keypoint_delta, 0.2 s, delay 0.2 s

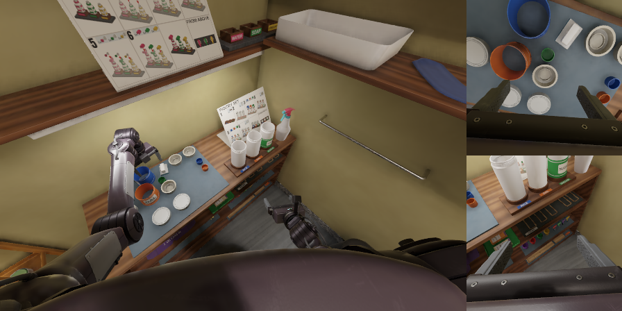R 200 663 258, -9 62 78, 99 0 12, 104. L -418 653 428, 0 100 0, 61 0 79, 108. Base. Head -7 53. Camera 1649, 0 80 60, 100 0 0

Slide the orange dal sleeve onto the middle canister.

R500500500 L449567446466499521533500483 B500500500
